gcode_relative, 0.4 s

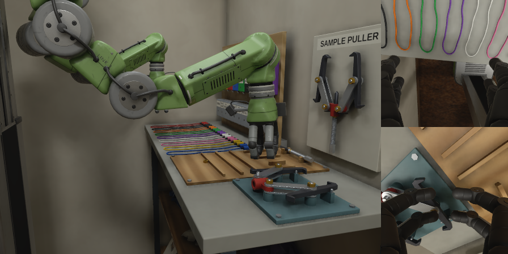R 540 -229 52, 8 -5 -100, 65 76 1, 21, tips 19 -19 131, 18 18 131, -18 17 130, -18 -17 130. L 393 355 119, 0 0 -100, 0 -100 0, 126, tips 18 74 147, 18 -74 147, -18 -74 147, -18 74 147. Base. Camera 153 -828 259, 30 94 -18, 95 -31 -1

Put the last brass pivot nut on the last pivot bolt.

T1 G91 G1 X-42.3 Y91.9 Z-6.0 A-1.6 B-2.3 C19.8 S21.2
T1 M100 (ring) 0.0 -0.1 1.0
T2 G91 G1 X-0.4 Y0.6 Z-0.1
